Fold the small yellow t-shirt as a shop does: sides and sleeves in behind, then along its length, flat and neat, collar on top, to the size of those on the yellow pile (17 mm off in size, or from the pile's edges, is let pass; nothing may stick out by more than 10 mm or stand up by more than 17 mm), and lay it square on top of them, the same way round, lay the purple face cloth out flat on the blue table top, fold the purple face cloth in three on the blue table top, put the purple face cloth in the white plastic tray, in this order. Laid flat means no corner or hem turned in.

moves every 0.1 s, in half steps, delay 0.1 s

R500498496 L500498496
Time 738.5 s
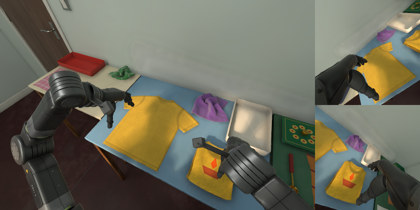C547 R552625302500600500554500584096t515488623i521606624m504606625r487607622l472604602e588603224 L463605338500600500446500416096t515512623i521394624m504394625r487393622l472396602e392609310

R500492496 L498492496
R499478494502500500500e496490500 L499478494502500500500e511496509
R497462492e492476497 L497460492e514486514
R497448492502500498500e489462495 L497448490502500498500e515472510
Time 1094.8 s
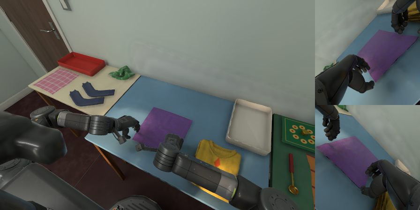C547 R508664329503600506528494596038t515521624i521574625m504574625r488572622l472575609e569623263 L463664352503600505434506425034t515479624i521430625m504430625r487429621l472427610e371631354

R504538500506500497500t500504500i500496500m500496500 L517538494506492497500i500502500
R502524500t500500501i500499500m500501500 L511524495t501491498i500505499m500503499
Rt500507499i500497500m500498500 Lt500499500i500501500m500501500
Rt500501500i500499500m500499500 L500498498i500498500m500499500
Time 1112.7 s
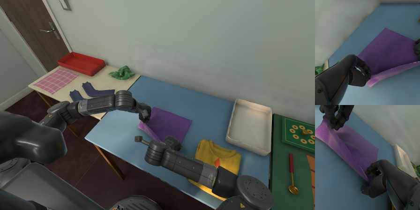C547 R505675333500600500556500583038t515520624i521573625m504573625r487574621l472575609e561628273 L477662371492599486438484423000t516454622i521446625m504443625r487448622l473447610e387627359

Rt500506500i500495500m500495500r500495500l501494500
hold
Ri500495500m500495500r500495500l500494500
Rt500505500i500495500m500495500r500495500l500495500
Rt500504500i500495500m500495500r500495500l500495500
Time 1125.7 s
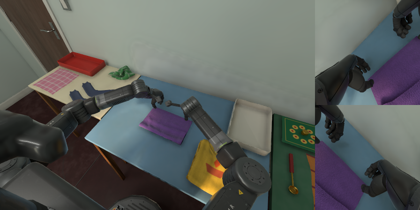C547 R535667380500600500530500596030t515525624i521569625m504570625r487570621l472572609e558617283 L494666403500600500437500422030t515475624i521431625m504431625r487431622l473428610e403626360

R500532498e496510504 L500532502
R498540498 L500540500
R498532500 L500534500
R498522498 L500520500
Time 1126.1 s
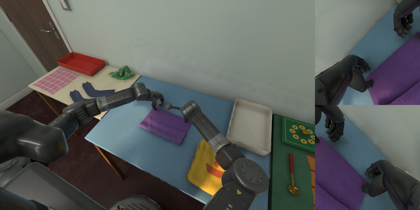C547 R535674380500600500530500596030t515525624i521569625m504570625r487570621l472572609e557619283 L494673404500600500437500423030t515475624i521431625m504431625r487431622l473428610e404629359

R498512498 L498512498
L500502498
L500500498
R500498498
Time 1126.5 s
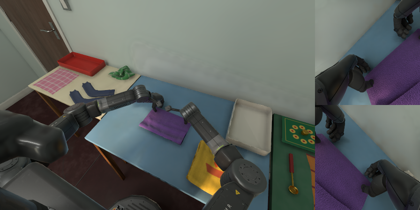C547 R535675380500600500530500596030t515525624i521569625m504570625r487570621l472572609e557620283 L494675404500600500437500422030t515475624i521431625m504431625r487431622l473428610e404630359

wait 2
R498500498t499499500 L498498498
R498502498 L498502498
R498504498 L498504498
R500506498 L500506498t500501501
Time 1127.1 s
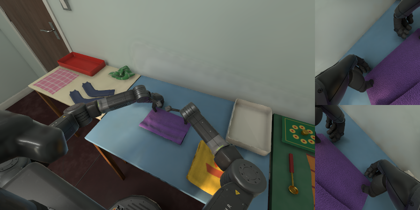C547 R535676380500600500530500596030t515525624i521569625m504570625r487570621l472572609e557620283 L494676404500600500437500422029t515475624i521431625m504431625r487431622l473428610e404630359

R500508498 L500506498
Rt500499501
hold
L498508500
hold
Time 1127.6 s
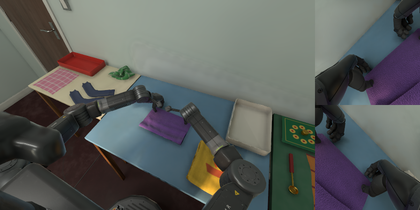C547 R535676380500600500530500596030t515525625i521569625m504570625r487570621l472572609e556620283 L494676404500600500437500423030t515475625i521431625m504431625r487431622l473428610e404630358

hold
Rt500505500i500495500m500495500r500495500l500495500 L498508498t500494500i500505500m500505500r500505500l500505500
R500506496 L498506498
Rt500506500i500495500m500495500r500495500l500495500 L496506496t500493500i500505500m500505500r500505500l500505500
R500506496t501506500i500495500m500495500r500495500l500495500 Lt501493500i500505500m500505500r500505500l500506499
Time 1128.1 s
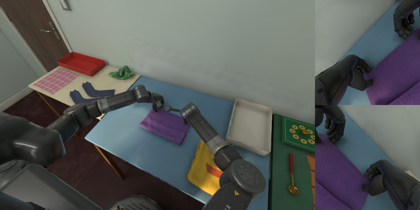C547 R534676380500600499530501596022t515527625i521565625m504565625r487565621l472567609e556621283 L494675403500600499437499422022t514472625i521436625m504435625r487435622l473433610e404631358

R500506496t500506500i500495500m500495500r500495500l500495500 L496506498t501493499i500505500m500505500r500505500l500506499
Rt501507499i500495500m500495500r500495500l500495500 Lt501493499i500506500m500505500r500505500l500506500
R500506496t500507499i500494500m500495500r500495500l500495500 L496506498t501493500i500506500m500506500r500506500l500504500
Rt500507500i500494500m500495500r500495500l501495500 Li500506500m500506500r500506500l500505500
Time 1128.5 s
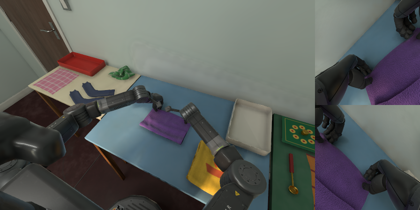C547 R534676379500600500530501596011t515533625i521559626m504559625r487559622l472561609e557621283 L494676403500600500437500423009t514466625i521442626m504442626r487442622l472440609e404631358

R499506494t500505500i500494500m500495500r500495500l501495500 L496506498t501494500i500506500m500506500r500506500l500505500
Rt500505500i500494500m500495500r500495500l500495500 L496506498t500492499i500507499m500506499r500506500l500505500
Rt501507499i500494499m500494499r500495500l500495500 L496508496t500496499i500508498m500506499r500506500l500505500
R500506496i500492498m500494499r500495500l500495500 Lt500497499m500506500r500506500l500505500
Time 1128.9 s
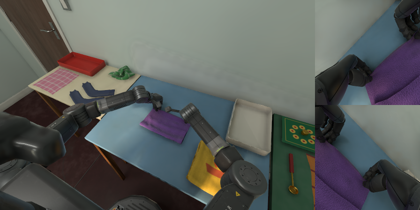C547 R534675379500600500530500596003t514536625i521553627m504554626r487553622l472554609e557621282 L494675403500600500437500423002t514464626i522446626m503447626r487449622l472446609e403631358

R501508494t501502499i500495498m500493499r500495500l500495500 L495508495t501494499i499504499m501502500l500505500
R499508492i499496499m501493499r500496500l500496500 Lt501486496i499507498m501502498
Rt501513497i499493498m501496498 L495506495t502477492i499511495m501505496
R499506492t502522493i498490496m501496497 L495506495t503472489i498515494m500508496
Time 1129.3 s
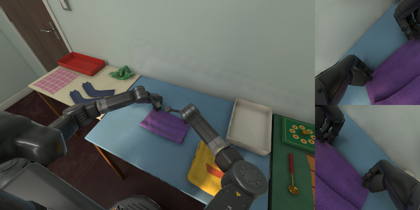C547 R534675379500600500530500596001t515535625i521551626m504551626r487547622l472549609e557621282 L493675403500600500437500422001t515463625i522447626m504447626r487453622l472451609e403631358

Rt503529489i498486494m501494496 Li498515494
L496508498m501508496
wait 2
R502508496
hold
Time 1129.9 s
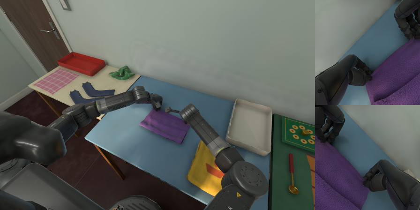C547 R534675378500600500529500596000t514537625i519553626m505552626r487547622l472549609e557621282 L493675402500600500437500422000t515462625i521446626m504447626r487453622l472451609e402631358

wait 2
R500498496500500498500 L496498498502498500500
R499488494502500498500 L495488495504498500500
R499480492504500496500 L493480493
R497472490506500497500 L493474489504500498500
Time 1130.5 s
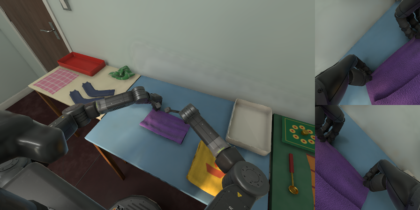C547 R534674378501600501529499596000t514537625i519553626m505553626r487547622l472549609e558620281 L493674402500600501437501422000t515462625i521446627m504447626r487453622l472451609e401631359

R493472487506500497500 L493474487506500497500
R492474485504500496500 L491476487506500497500
R492478485504500496500 L490478485506500497500
R492480485506500497500 L490480485506500497500
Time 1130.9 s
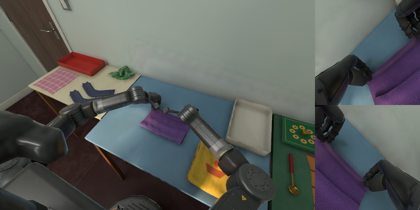C547 R533669376503600505529494595000t514537625i519553626m505553626r487547622l472549609e560619279 L491669400503600506438506422000t515462625i521446627m504447626r487453622l472451609e398630359

R493488489 L493488489
R497494494
hold
hold
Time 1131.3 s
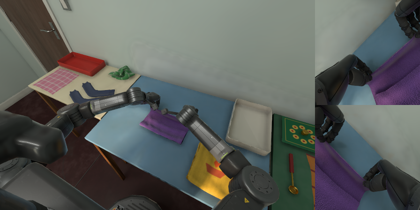C547 R532668374504600507529492595000t514537625i519553626m505553626r487547622l472549609e561619278 L491668398503600507438508422000t515462625i521446627m504447626r487453622l472451609e396631359

R495490489502500498500 L495488489502500500500
R488480480504500498500 L490480481504500498500
R485476476504500498500 L489476475504500496500
R485478476504500496500 L487480474504502496500
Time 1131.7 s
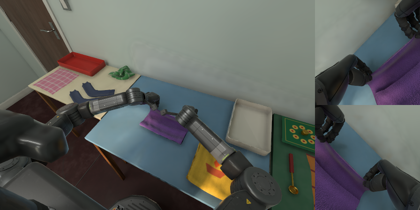C547 R530665372505599509529490595000t514537625i519553626m505553626r487547622l472549609e563619276 L489665396504599510438510422000t515462625i521446627m504447626r487453622l472451609e394630359

R485484476506500497500 L487484474504502496500
R483488474506500497500e510496487 L485486474506500497500
R483490472506500497500 L485488472506500497500
R485488470506500497500 L485490470506500497500
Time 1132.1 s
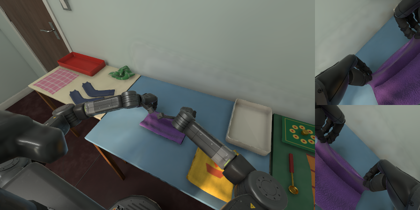C547 R527662367507599514529485594000t514537625i519553626m505553626r487547622l472549609e564618273 L487662391507599514438515423000t515462625i521446627m504447626r487453622l472451609e390631358

R483494470504500496500 L483494470506500499500
R483496470504500496500 L483496470506500499500e480500498
R483502472506500497500 L485500472504500496500
R485506472506500497500 L485504472506500497500
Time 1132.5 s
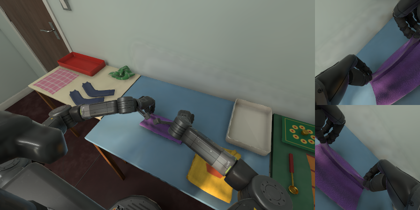C547 R524662362509598518529480594000t514538625i519553626m505553626r487547622l472549609e566619270 L484662385509598518438520424000t515462625i521446627m504447626r487453622l472451609e386632357

R485510472506500497500 L485512472506500497500
R485512472506500497500 L485514472506500497500
R485514472506500497500 L485514474504500496500
R485514474504500496500 L485514474504500496500
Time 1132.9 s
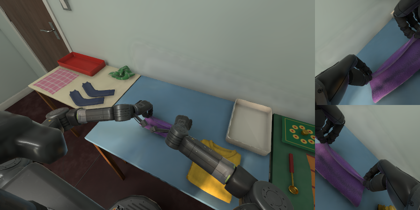C547 R521664356512597522528475593000t514538625i519553626m505553627r487547622l472549609e566622267 L481664380511597522439524425000t515461625i521446627m504447626r487453622l472451609e382635355

R485514474504500496500 L485514474506500499500
R487516474506500497500e501510490 L487514476506500499500
R485518474506500497500 L487516476506500497500
R487516476506500497500 L487518476506500497500
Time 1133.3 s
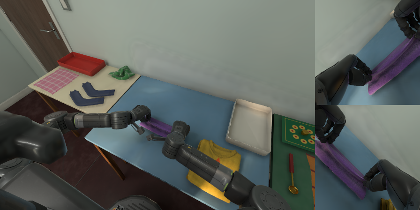C547 R519668352514596526528471592000t514538625i519553626m505553627r487547622l472549609e567625265 L479668376513596526439528426000t515461625i521446627m504447626r487453622l472451609e378638353

R487516476506500497500 L487518474506500497500
R489516477506500497500 L487516476506500497500
R492510483 L492510485504500496500
hold
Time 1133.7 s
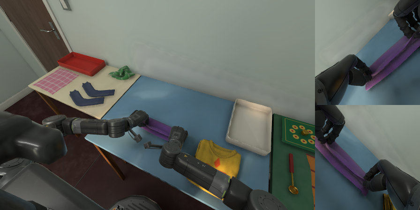C547 R517671348516594530527467590000t514538625i519553626m505553627r487547622l472549609e566629263 L476671372515594530440533427000t515461625i521446627m504447626r487453622l472451609e375641350

hold
hold
L498498498
R498498498t504525490m500492496 Lt503475490r500499500
R495498493t503516494i501492497m500499497r500506501l499506501 L495498493500500502500t502484494i499508497m500502498r500493501l498494501
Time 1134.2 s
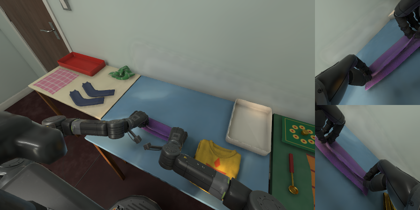C547 R517671348516594530527467591000t514538625i519553626m505553627r487547622l472549609e566629263 L476671372516594530440533427000t515461625i521446627m504447626r487453622l472451609e375641350

R493498491498500502500t502498498i502510501m499511499r499514501l498516501 L493498489498500502500t501503498i500493499m500490499r499485501l498484501
R493496489t501485499i502517499m500514499r499522500l500521500 L493496487496500504500t501516499i500484500m500486499r500478500l500477500
R495494491496500504500t501481500i501518499m500515499r500516500 L495494489496500504500t501519500i500482500m500486499r500484500l501483500
R497494492494500503500t500485501m500511500r501509499 L497492492496500504500i500486499m500488500r501492499l501491499
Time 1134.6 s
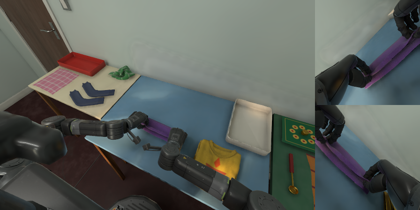C547 R515671346515595528527469591019t515531624i521565626m504564625r486564622l471566610e566629263 L475671370514595528439530427018t515469624i521436626m504436625r487435623l471433610e375640351

R499494494494500503500t500494500i500505499m500506500r501506499l501506499 L497492494496500502500t500506500i500495499m500494500r501494499l501495499e501488506
R497492494496500502500 L497492494494500501500
R497492494496500502500 L497492494494500503500t500499500i500501500
R495492493496500504500 L497492494494500503500r500499500l501499500
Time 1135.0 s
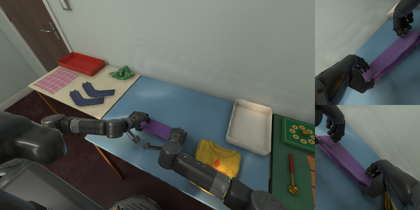C547 R515670345513596525528473592037t515521624i521573625m504573625r487572621l472574609e566627263 L475670369512596524439527425037t515479624i521427625m504428625r488427622l472426609e375639352

R497492494494500503500 L499492494496500504500
R499490494494500503500 L499492494496500504500
R498490496 L499490494496500504500
R498494496498500502500
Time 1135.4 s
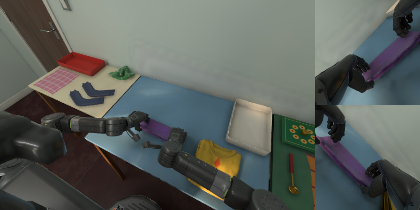C547 R515669344511597521528477593037t515521624i521573625m504573625r487573621l472575609e567626264 L474669368510597521438522425036t516479625i521428625m504428625r488427622l473425609e376638353

R498496498
L498498498
hold
hold
hold
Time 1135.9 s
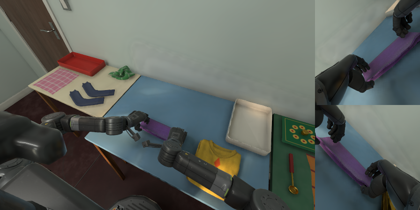C547 R514668344510597520529478593037t515521624i521573625m504573625r487573621l472575609e567626264 L474668367509598520438522424036t516478625i521428625m504428625r488427622l473425609e377637353

R500478500489498505500 L498478500490500503500
R500456500481496510500 L498456502481500508500
R502442504479494510500e508448517 L501444506479500510500
R503446506481492508500 L503446508481500510500
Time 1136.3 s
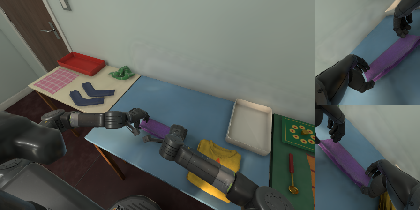C547 R514662344505599510527489596037t515521624i521573625m504573625r487573621l472575609e568620266 L474662368506599510438511423036t516478625i521428625m504428625r488427622l473425609e379633355

R506446515483492508500 L506446515483500508500
R508450519485492508500 L510450517485500508500
R507466513 L507466513
R504486504496498502500 L502484504496500502500
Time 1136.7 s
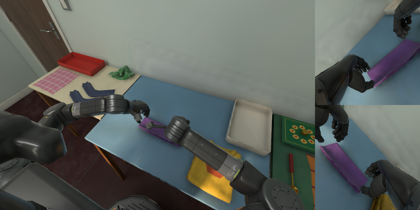C547 R516653347500600500522500597037t515521624i521573625m504573625r487573621l472575609e568613268 L475653371500600500437500422036t516478625i521428625m504428625r488427622l473425609e384628359

hold
hold
hold
hold
R500498498500508500500t500497500i500503500m500503500r500504500l500504500 L500500498500514500500t499503500i500498500m500498500r500498500l500498500
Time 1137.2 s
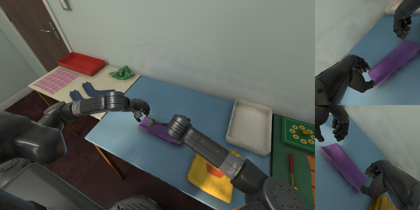C547 R516653347500600500522500597037t515521624i521573625m504573625r487573621l472575609e568613269 L475653371501600499437500422036t516478625i521428625m504428625r488427622l473425609e384628359

R502498498502514500500t500493500i500507500m500507500r500507500l500506500 L500500498500528500500t499504500i500496500m500496500r500496500l500496500
R504496500502518500500l500506500 L498498496502536500500
R504498500500518500500l500504500 L496496496502536500500t500502500
R506498501500520500500 L498496496500536500500e478488499
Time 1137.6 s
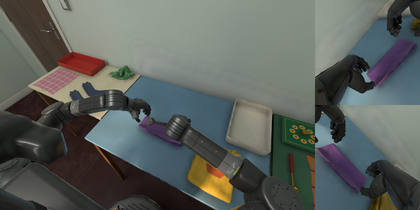C547 R516653347500600500531500595049t515515624i521579625m504579625r487579621l472581609e567614270 L475653370500600500424500435043t515482625i521424625m504424625r488423622l473421609e380627358

R506498499500520500500 L498498498500534500500
R506498499500518500500 L498498496500534498500
R504498498500518500500 L498500496500534498500
R504498498500518500500 L498498496500536500500
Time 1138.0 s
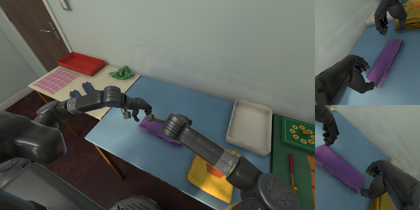C547 R518653347500600500543500590050t515514624i521580625m504580625r487580621l472582609e566614272 L475653370500600500411500455043t515482625i521424625m504424625r488423622l473421609e377625358

R504498498500518500500 L500498496500536500500
R506498499500518500500 L500496496500536500500
R506498501500518500500 L498498496500534500500
R506498501500518500500 L498498496500534500500
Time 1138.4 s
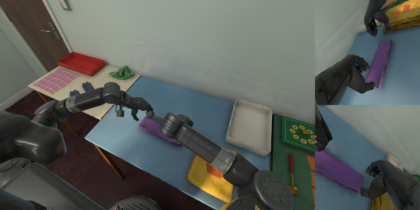C547 R519653347500600500555500584050t515514624i521580625m504580625r487580621l472582609e564615274 L475653369500600500402500479043t515482625i521424625m504424625r488423622l473421609e376625358

R504498498500518498500e492492515 L499498494500534500500
R504498498500518498500 L501498494500534500500
R504496498500518500500 L500498496500536500500
R506498499500518500500 L500498496500536500500
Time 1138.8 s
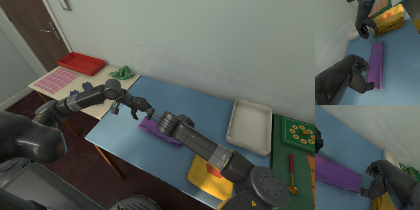C547 R520653348500600500565500576050t515514624i521580625m504580625r487580621l472582609e563614277 L475653369500600500400500503043t515482625i521424625m504424625r488423622l473421609e378625359

R506498499500518500500 L498498496500534500500
R506498499500518500500 L498498496500534500500
R504498498500518500500 L498496496500536500500
R504498498500518500500e493496511 L498496496500536500500
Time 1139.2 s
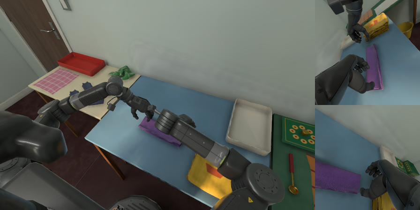C547 R521653348500600500574500567050t515514624i521580625m504580625r487580621l472582609e561615279 L475653368500600500404500527043t515482625i521424625m504424625r488423622l473421609e381625359

R504498498500518500500 L500498496500532500500
Re497490508 L500498496500520500500
R500498498500504500500
L498498498500502500500
